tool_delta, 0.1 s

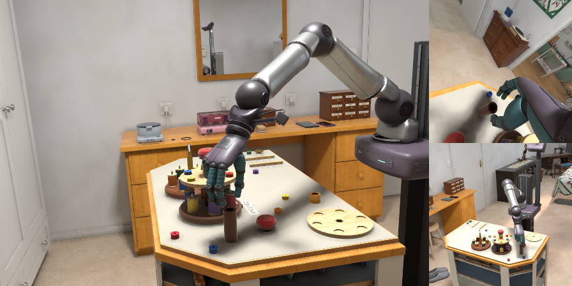R 17 313 814, 0 100 0, -68 0 -73, 43, tips 15 18 124, 24 76 125, 7 75 125, -10 40 66, -22 39 60. Base. Camera 432, -1 23 97, 100 5 0

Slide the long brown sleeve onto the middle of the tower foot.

R500500504500500500500t500500500i500500500m500499500r500500500l500500500 B500500500
